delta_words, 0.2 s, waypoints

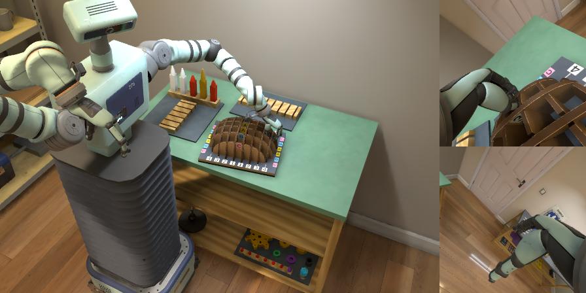R -247 590 670, 0 100 0, 89 0 -45, 81, tips 13 -10 103, 18 89 104, 3 90 105. L 209 1099 1280, -7 100 1, -96 -7 26, 3, tips 13 -32 105, 18 -48 105, 4 -49 105. Base. Camera 1190, 0 67 74, 100 0 0

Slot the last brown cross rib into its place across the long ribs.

R right 0 L right 0 open 4t500503500i500498500m500497500 B500500500
